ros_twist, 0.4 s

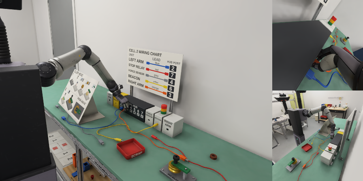R 103 -657 47, 3 -22 -98, -98 -21 2, 11, tips 11 28 105, 18 52 106, 4 52 105, -11 47 102. Base. Camera -904 -37 585, 78 -54 -32, -56 -83 4

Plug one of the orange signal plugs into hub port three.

twist: {linear: {x: 0.000, y: 0.011, z: 0.002}, angular: {x: 0.00, y: 0.00, z: 0.00}}
gripper: {position: 0.000}
thumb: {thumb_x: -0.003, thumb_y: 0.001, thumb_z: -0.001}
index: {index_x: 0.000, index_y: 0.000, index_z: 0.000}
middle: {middle_x: 0.000, middle_y: 0.000, middle_z: 0.000}
ring: {ring_x: 0.000, ring_y: 0.000, ring_z: 0.000}
cmd_vel: {linear: {x: 0.000, y: 0.000}, angular: {z: 0.000}}
